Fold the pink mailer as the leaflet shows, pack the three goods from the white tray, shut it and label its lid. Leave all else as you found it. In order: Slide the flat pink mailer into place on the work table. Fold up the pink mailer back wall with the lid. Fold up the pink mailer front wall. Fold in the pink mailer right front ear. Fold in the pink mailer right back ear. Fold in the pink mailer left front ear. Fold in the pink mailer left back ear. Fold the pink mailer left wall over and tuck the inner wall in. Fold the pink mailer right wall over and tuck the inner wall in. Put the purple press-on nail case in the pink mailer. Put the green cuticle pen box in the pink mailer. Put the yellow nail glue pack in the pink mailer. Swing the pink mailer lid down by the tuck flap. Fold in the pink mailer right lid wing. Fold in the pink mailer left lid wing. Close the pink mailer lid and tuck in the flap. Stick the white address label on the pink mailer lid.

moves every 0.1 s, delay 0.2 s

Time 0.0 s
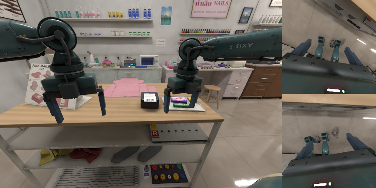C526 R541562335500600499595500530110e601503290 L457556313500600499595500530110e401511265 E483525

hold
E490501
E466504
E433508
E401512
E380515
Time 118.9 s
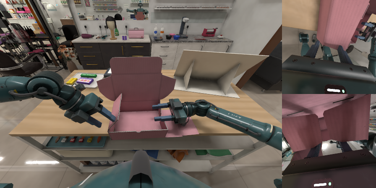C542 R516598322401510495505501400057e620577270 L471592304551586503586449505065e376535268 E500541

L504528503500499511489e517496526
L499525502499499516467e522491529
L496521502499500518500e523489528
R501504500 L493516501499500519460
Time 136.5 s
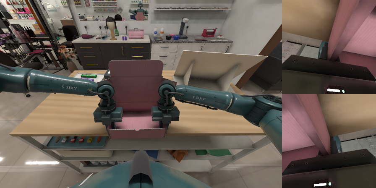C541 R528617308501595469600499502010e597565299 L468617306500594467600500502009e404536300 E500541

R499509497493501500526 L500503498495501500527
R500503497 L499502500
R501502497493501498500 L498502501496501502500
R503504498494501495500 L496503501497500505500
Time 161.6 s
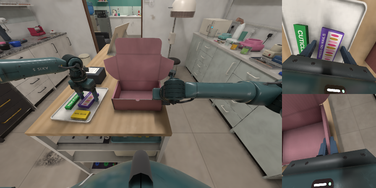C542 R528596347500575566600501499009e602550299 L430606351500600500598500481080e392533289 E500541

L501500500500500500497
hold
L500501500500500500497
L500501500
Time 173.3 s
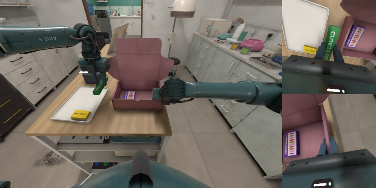C542 R528596347500576565600501499009e602550299 L456579350500600500600500493027e404520294 E500541

L552500500e537496515
L552501501500499500500e540497514
L552502502e542500512
L550505502e542503510
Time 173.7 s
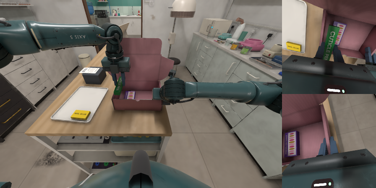C542 R528596347500576565600501499009e602550299 L479579350500600500600500495027e419519302 E500541

L543515503
L533528505
L517539507501499499500
L505543507
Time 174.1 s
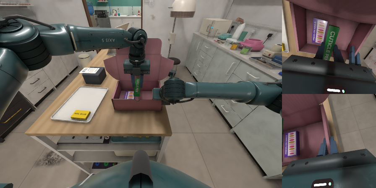C542 R528596347500576565600501499009e602550299 L499584351499600500600501496027e438520307 E500541

L500538505
L500529503
L500520502
L499514502
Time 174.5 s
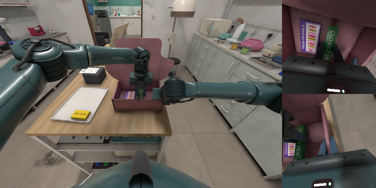C542 R528596347500576565600501499009e602550298 L502601353500600500600500497027e443530310 E500541

L500507502
L500504500
hold
hold
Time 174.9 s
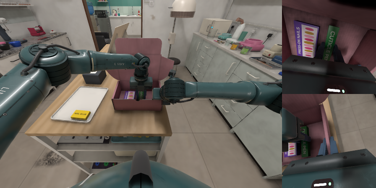C542 R528596347500576565600501499009e602550299 L502606354500600501600500497028e443533311 E500541

L500500500499500500512
hold
hold
hold
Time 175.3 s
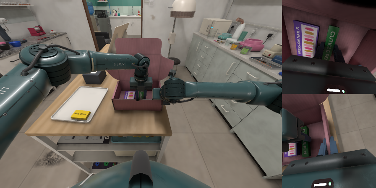C542 R528596347500576565600501499009e602550299 L502606353500600500600500497035e443533311 E500541

L500498500
L500486500
L500471500
L499459500e500477496
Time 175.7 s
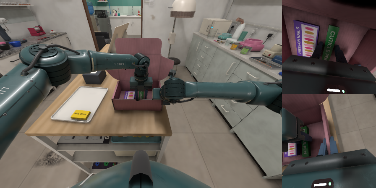C542 R528596347500576565600501499009e602550299 L502605353500600500600500497039e443533310 E500541

L498454498
L489458489
L477469479
L469483472499501500500
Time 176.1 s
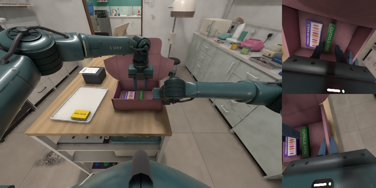C542 R528596347500576565600501499009e602550299 L501586352500600500600500497039e442524309 E500541

L464493467499501500504
L461499468
L457501472500501501521e454494480
L453502483499502501500e457497479
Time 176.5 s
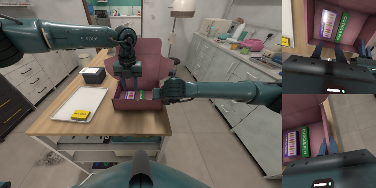C542 R528596347500576565600501499009e602550299 L487579340501600500600499496043e425517304 E500541

L450502492499502500528e459503478
L448503498
L447504500499502500520
L449508497
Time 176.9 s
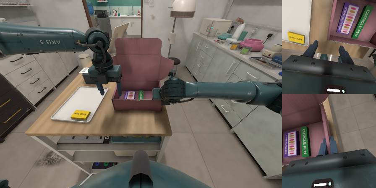C542 R528596347500576565600501499009e602550299 L467580333501600500600499493074e406516294 E500541

L451513492500502501500
L452518488500503501500e469513471
L456521486e472513470
L464518487500502501500
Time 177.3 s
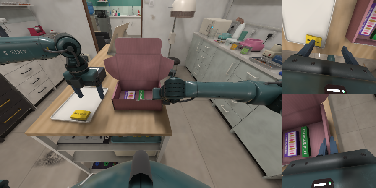C542 R528596347500576565600501499009e602550299 L444584330501600500600500490089e390522283 E500541

L471515489
L484509494
L495503498
hold
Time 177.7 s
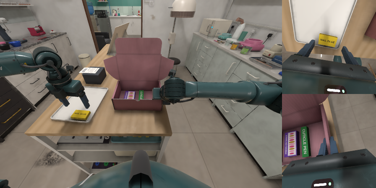C542 R528596347500576565600501499009e602550299 L430591325500600500599500488089e379528271 E500541

hold
L500511500500501500500
L499523499
L498527498
L499524499
